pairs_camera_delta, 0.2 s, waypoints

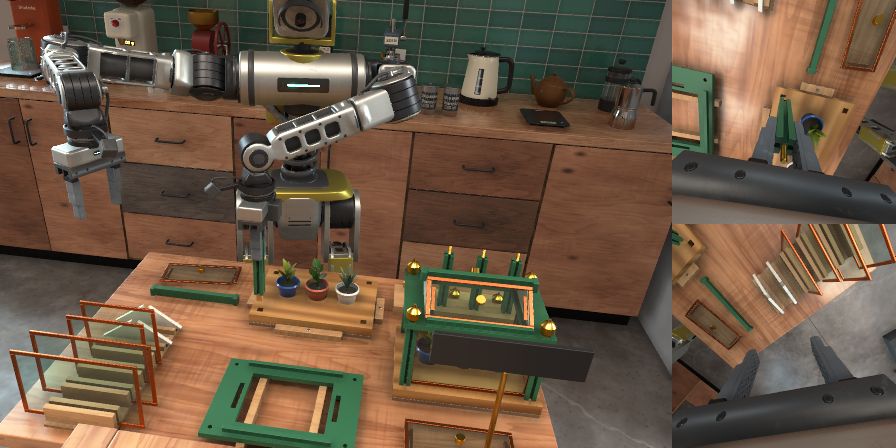R -436 -35 1017, -5 89 46, -53 36 -77, 66. L -155 53 1113, -4 89 46, 14 -45 88, 19. Base. Camera 735, 5 -89 -46

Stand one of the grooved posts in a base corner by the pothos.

R: position x=+0 y=+0 z=+0 rotation rx=+0.1 ry=+0.6 rz=+0.2 | L: position x=+0 y=+11 z=+5 rotation rx=-0.2 ry=-0.5 rz=-0.2 grip=-19 | base forward=+0 left=+0 turn_left=+0.0
